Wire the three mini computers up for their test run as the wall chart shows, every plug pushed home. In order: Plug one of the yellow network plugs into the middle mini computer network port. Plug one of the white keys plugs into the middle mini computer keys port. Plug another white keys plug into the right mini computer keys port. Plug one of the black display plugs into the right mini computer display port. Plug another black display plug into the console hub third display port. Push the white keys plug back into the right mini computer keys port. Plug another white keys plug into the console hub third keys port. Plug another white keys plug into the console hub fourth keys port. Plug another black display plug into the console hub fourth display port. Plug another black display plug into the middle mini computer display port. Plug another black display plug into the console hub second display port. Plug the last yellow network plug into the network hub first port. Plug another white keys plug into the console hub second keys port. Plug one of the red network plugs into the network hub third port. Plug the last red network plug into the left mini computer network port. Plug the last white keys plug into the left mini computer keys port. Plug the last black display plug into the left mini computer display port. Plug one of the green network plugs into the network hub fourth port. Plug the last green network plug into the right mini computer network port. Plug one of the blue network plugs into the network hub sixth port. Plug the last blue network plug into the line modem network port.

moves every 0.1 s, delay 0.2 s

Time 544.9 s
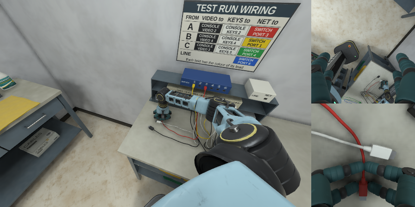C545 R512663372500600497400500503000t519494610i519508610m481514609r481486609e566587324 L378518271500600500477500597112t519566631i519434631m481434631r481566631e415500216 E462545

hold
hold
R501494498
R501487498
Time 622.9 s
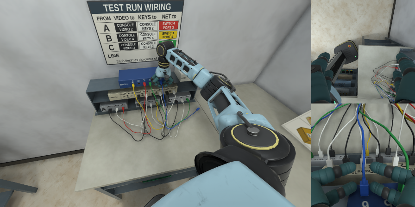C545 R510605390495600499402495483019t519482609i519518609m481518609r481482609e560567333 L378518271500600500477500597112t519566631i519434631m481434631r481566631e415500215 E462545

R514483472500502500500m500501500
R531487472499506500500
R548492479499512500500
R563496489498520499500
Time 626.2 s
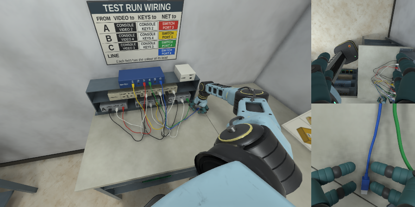C545 R577660388497600497422500563021t519481609i519519609m481519609r481481609e585572320 L378518271500600500477500597112t519566631i519434631m481434631r481566631e415500215 E462545

R499506499i500499500
hold
hold
hold
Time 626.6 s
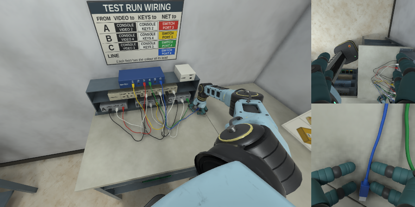C545 R576663388497600497422500563021t519481609i519519609m481519609r481481609e583574321 L378518271500600500477500597112t519566631i519434631m481434631r481566631e415500215 E462545

Rt500505500i500495500m500496501r500504501
hold
Rt500505500i500495500m500496501r500504501
Rt500505500i500495500m500496501r500504501
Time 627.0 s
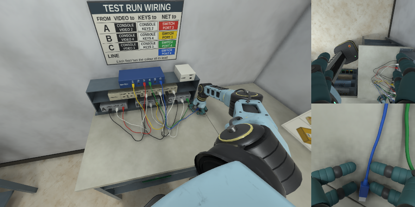C545 R576663388498600498422500563016t519484609i519517609m481517608r481483608e583575321 L378518271500600500477500597112t519566631i519434631m481434631r481566631e415500216 E462545

R500501499t500505500i500495500m500496501r500504501
Rt500505500i500495500m500501501r500499501
Rt500505500i500495500
Rt500505500i500495500
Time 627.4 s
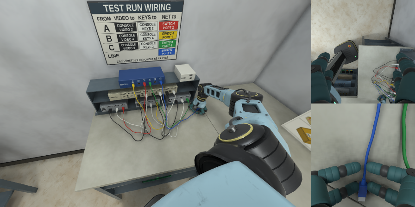C545 R576663388498600498422500563005t519490609i519511609m481513609r481486609e583575321 L378518271500600500477500597112t519566631i519434631m481434631r481566631e415500216 E462545

Rt500505500i500495500
Rt500505500i500494500
Rt500502499i500499499m500500501r500500501
Rt500506495i500491493m500492495r500508495
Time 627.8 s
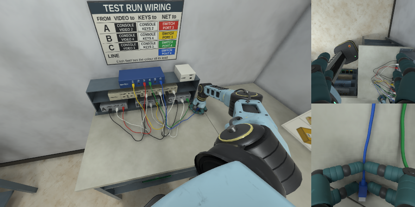C545 R576663388498600498422500563000t519495610i519509610m481514609r481486609e583575321 L378518271500600500477500597112t519566631i519434631m481434631r481566631e415500216 E462545

Rt500510490i500484486m500485489r500515489
Rt500513488i500480482m500482485r500518485
Rr500517486
Rt500512489i500482483
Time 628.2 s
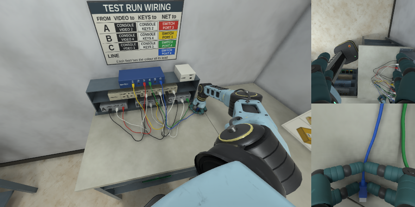C545 R576663388497600497422500563000t519496609i519508609m481512607r481488607e582575321 L378518271500600500477500597112t519566631i519434631m481434631r481566631e415500215 E462545

Rm500484487
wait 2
R502494496
R503487495
R503476495
R501466495
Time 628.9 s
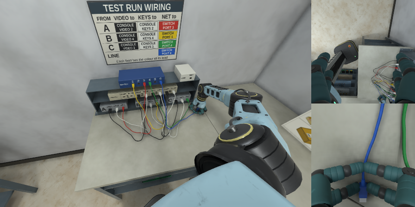C545 R576663388498600497422500562000t519496609i519507609m481512607r481488607e583574320 L378518271500600500477500597112t519566631i519434631m481434631r481566631e415500215 E462545

R499455496
R499446497
R498437497500500500500
R498431497500498500500
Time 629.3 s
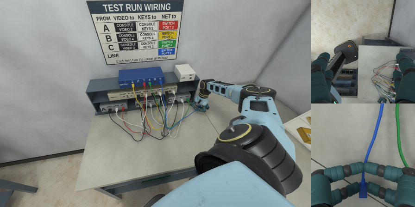C545 R577653387498600498422500563000t519496609i519507609m481512607r481488607e588567318 L378518271500600500477500597112t519566631i519434631m481434631r481566631e415500215 E462545

R499428497500490500500r500516487
R500427496500481499500
R502428495501470499500
R501432495502461499500
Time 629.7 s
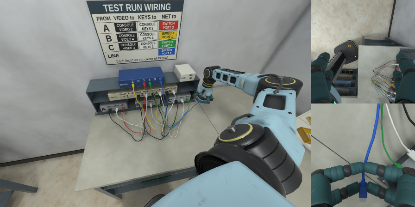C545 R576631386498600498420500560000t519496609i519507609m481512607r481488607e594555315 L378518271500600500477500597112t519566631i519434631m481434631r481566631e415500215 E462545

R493441493503455499500
R481453491503454499500
R467473494502459499500
R459492501502466500500
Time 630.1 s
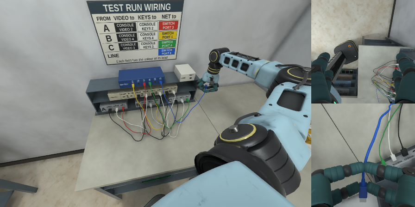C545 R576608385500600501403500523000t519496609i519507609m481512607r481488607e597547311 L378518271500600500477500597112t519566631i519434631m481434631r481566631e415500215 E462545

R463507512501479500500
R473513521
R484513522500497500500
R491510518
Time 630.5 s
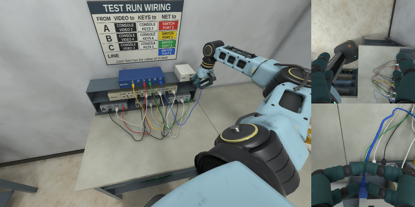C545 R564603386500600504402501481000t519496609i519507609m481512607r481488607e596550314 L378518271500600500477500597112t519566631i519434631m481434631r481566631e415500216 E462545

R496505510
R499501504501500500500
R500499500
hold
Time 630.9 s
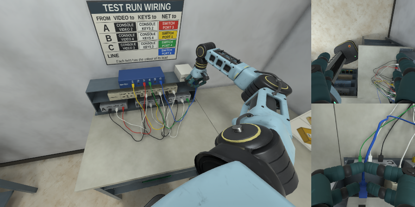C545 R560607392500600503402500478000t519496609i519507609m481512607r481488607e589559319 L378518271500600500477500597112t519566631i519434631m481434631r481566631e415500215 E462545

hold
hold
hold
hold
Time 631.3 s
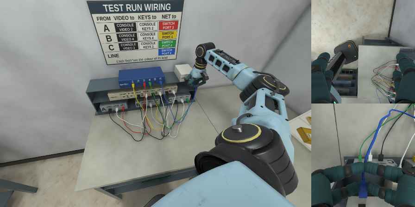C545 R560607393500600504402500478000t519496609i519507609m481512607r481488607e589560320 L378518271500600500477500597112t519566631i519434631m481434631r481566631e415500215 E462545

hold
R500497501498500500500
R500496503496501499500
R500496504
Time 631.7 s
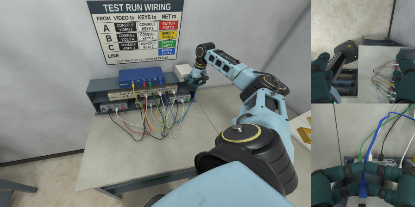C545 R560607393500600504402500478000t519496609i519507609m481512607r481488607e589560320 L378518271500600500477500597112t519566631i519434631m481434631r481566631e415500215 E462545

R499497503
R499498503
R499499504500500500500
R499499505
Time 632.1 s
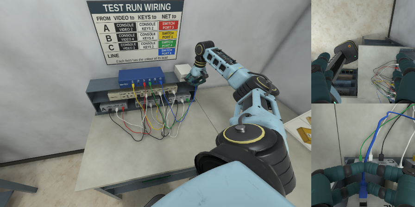C545 R560606395500600500402500479000t519496609i519507609m481512607r481488607e585562322 L378518271500600500477500597112t519566631i519434631m481434631r481566631e415500215 E462545

R498499505
R498499506
R498499506
R497499510
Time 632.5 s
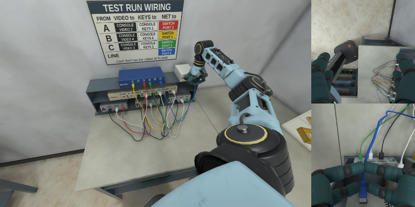C545 R560606397500600500402500479000t519496609i519507609m481512607r481488607e582563324 L378518271500600500477500597112t519566631i519434631m481434631r481566631e415500215 E462545

R497499513
R497499514
R497500512
hold
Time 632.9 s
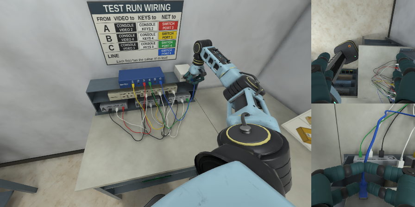C545 R559605400500600500402500479000t519496609i519507609m481512607r481488607e577564328 L378518271500600500477500597112t519566631i519434631m481434631r481566631e415500216 E462545

hold
R499501504
R500501499
R500501498
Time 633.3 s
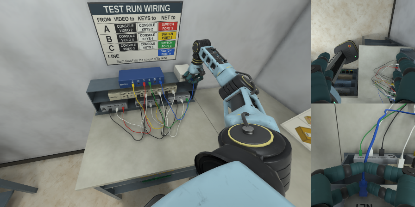C545 R559605402500600500402500479000t519496609i519507609m481512608r481488608e574564330 L378518271500600500477500597112t519566631i519434631m481434631r481566631e415501218 E462545

hold
hold
hold
hold
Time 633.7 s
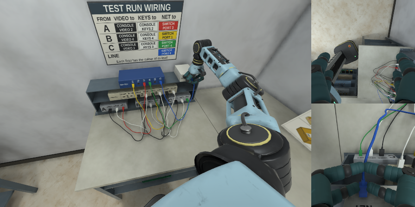C545 R559605400500600500402500479000t519496609i519507609m481512608r481488608e577564327 L378518271500600500477500597112t519566631i519434631m481434631r481566631e415500216 E462545

R500499499500500500500
hold
hold
hold
hold
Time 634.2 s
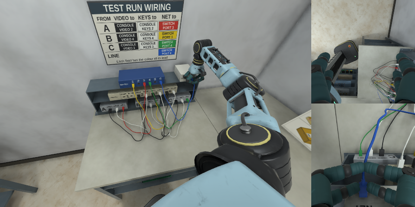C545 R559605400500600500402500479000t519496609i519507609m481512608r481488608e578564327 L378518271500600500477500597112t519566631i519434631m481434631r481566631e415500216 E462545

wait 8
Rt500510490i500484485m500485487r500515487
Rt500502495i500492492m500491493r500508493
Rt500491499i500505498m500501499r500499499
Rt500489500i500510500m500505501r500495501
Rt500488502i500512502m500506502r500495502
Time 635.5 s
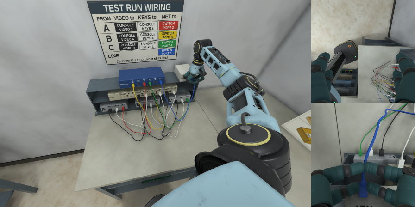C545 R559605400500600500402500479000t519495608i519507608m481512608r481488608e578564327 L378518271500600500477500597112t519566631i519434631m481434631r481566631e415500215 E462545

Rt500493502i500508502r500495502
Rt500497501i500503501m500502501r500498501
hold
R500496497
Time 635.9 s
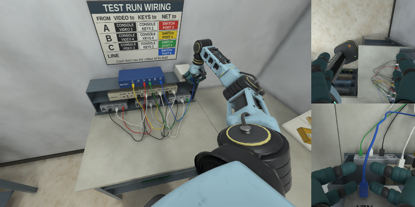C545 R559605400500600500402500479019t519482609i519518609m481518609r481482609e578564326 L378518271500600500477500597112t519566631i519434631m481434631r481566631e415500215 E462545

R499492497
R500487494
R502484487
R506484476t500491502i500509502m500509502r500491502
R511486465t500480512i500522514m500522514r500478514
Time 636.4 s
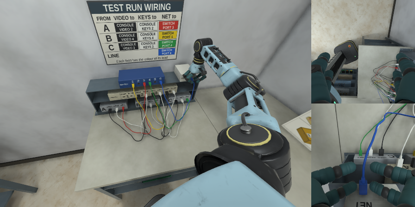C545 R559603399500600500402500479019t519482609i519518609m481518609r481482609e579563326 L378518271500600500477500597112t519566631i519434631m481434631r481566631e415500215 E462545

R516490456t500477519i500523519m500523519r500477519
R522493449t500485515
R526496444i500509508m500509508r500491508e538433451
R530498442498500501500t500498502m500503503e528435448
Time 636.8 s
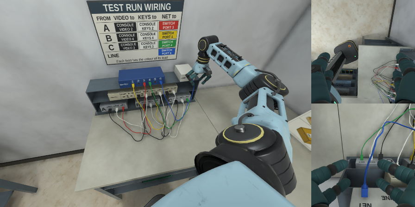C545 R563599390501600501402501479054t519464622i519534621m481535621r481466621e590557319 L378518271501600500477500597112t519566631i519434631m481434631r481566631e415500215 E462545

R531500442t500499501
R532501445
R529501449
R526501456498501501500
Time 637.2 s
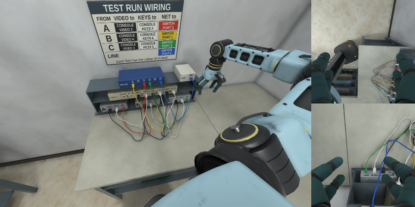C545 R572599372501600501402501479070t519457629i519543629m481543629r481457629e602535301 L378518271501600500477500597112t519566631i519434631m481434631r481566631e415500215 E462545

R521500463
R517500470
R512500478
R507499487
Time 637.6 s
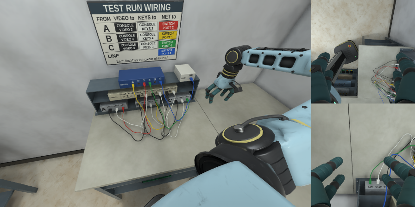C545 R581599357500600500402500480070t519457629i519543629m481543629r481456629e605526286 L378518271500600500477500597112t519566631i519434631m481434631r481566631e415500216 E462545

hold
R501499497
hold
hold
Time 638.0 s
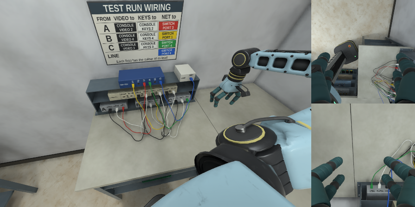C545 R584599352500600500402500480070t519457629i519543629m481543629r481456629e606524281 L378518271500600500477500597112t519566631i519434631m481434631r481566631e415500216 E462545

hold
hold
hold
hold
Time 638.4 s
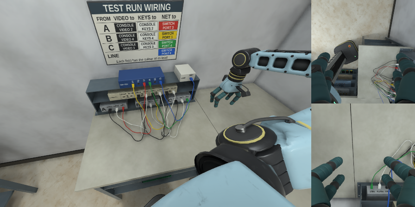C545 R584599352500600499402500480070t519457629i519543629m481543629r481456629e606524281 L378518271500600500477500597112t519566631i519434631m481434631r481566631e415500216 E462545

hold
hold
hold
hold
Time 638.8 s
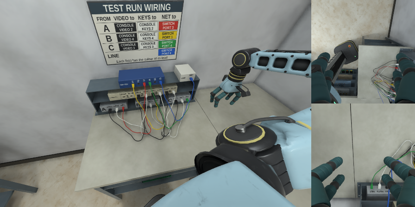C545 R584599352500600499402500480070t519457629i519543629m481543629r481456629e606524281 L378518271500600500477500597112t519566631i519434631m481434631r481566631e415500216 E462545

done
